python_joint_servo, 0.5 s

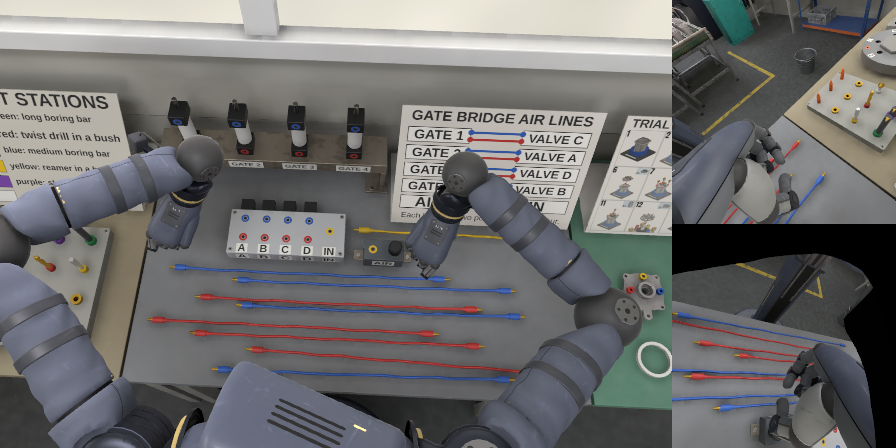R joints 75 47 -71 99 107 -105 -95, 450 -219 210, 16 -11 -98, -86 47 -20, 5, tips 17 32 105, 18 60 106, 6 43 73, -10 40 65, -21 39 59. L joints 114 41 -117 102 -71 109 39, 460 287 260, 25 23 -94, 91 -39 14, 5, tips 18 -32 105, 18 -60 106, 6 -43 73, -10 -40 65, -21 -39 58. Torso joints 743. Base. Camera 82 -48 1191, 40 2 -92, 5 -100 0
right.servo_j([1.318, 0.823, -1.231, 1.735, 1.873, -1.833, -1.665])
right.gripper.move(0.005)
right.move_thumb(0.017, 0.032, 0.105)
right.move_index(0.018, 0.060, 0.106)
right.move_middle(0.006, 0.043, 0.073)
right.move_ring(-0.010, 0.040, 0.065)
right.move_little(-0.021, 0.039, 0.059)
left.servo_j([1.987, 0.710, -2.034, 1.778, -1.243, 1.910, 0.681])
left.gripper.move(0.005)
left.move_thumb(0.018, -0.032, 0.105)
left.move_index(0.018, -0.060, 0.106)
left.move_middle(0.006, -0.043, 0.073)
left.move_ring(-0.010, -0.040, 0.065)
left.move_little(-0.021, -0.039, 0.058)
torso.move(0.743)
base.move(0.000, 0.000, 0.000)

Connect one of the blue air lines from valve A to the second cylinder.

right.servo_j([1.429, 0.682, -1.578, 1.571, 1.864, -1.841, -1.867])
right.gripper.move(0.010)
right.move_thumb(0.017, 0.029, 0.106)
right.move_index(0.017, 0.065, 0.108)
right.move_middle(0.006, 0.044, 0.074)
right.move_ring(-0.010, 0.040, 0.066)
left.servo_j([1.793, 0.631, -2.112, 1.624, -1.267, 1.803, 0.799])
left.gripper.move(0.010)
left.move_thumb(0.017, -0.029, 0.106)
left.move_index(0.017, -0.065, 0.108)
left.move_middle(0.006, -0.043, 0.074)
left.move_ring(-0.010, -0.040, 0.066)
left.move_little(-0.021, -0.039, 0.059)
base.move(0.000, 0.000, -0.001)
